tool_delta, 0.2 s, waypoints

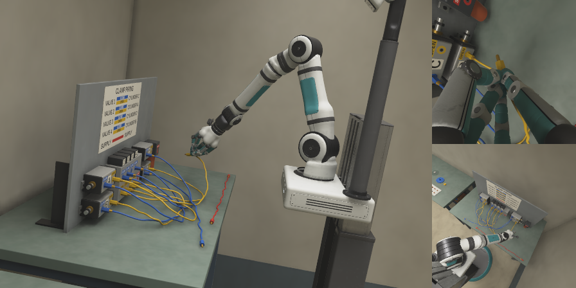R -36 413 1921, -54 78 32, 60 62 -51, 5, tips 0 -13 142, 6 -5 151, 6 5 146, -10 5 147, -2 -3 149. Base. Camera 565, 3 19 98, 99 -15 0

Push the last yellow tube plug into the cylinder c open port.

R426456555515455453530t500520485i449519449m474467457r530468457l547519450 B500500500
